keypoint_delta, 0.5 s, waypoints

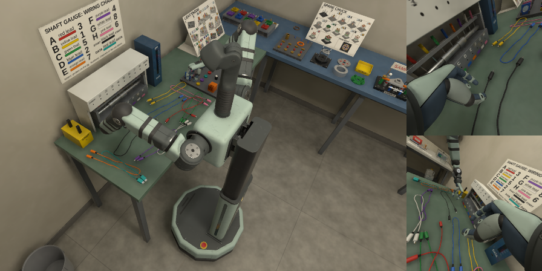R 15 1002 1183, -25 91 -33, -92 -33 -21, 14, tips 13 21 105, 13 58 105, 6 36 62, -8 34 55. L -322 1171 958, 38 91 17, 41 0 -91, 14, tips 12 -21 105, 13 -58 105, 5 -36 62, -8 -34 55. Base. Camera 2106, 7 79 62, 100 -8 0

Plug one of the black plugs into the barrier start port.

R503502506503502499495498497t500500500i500501500m500500499r500500500 L503501505499499506502499498t500499499i500501500m500500500r500500500 B500499500
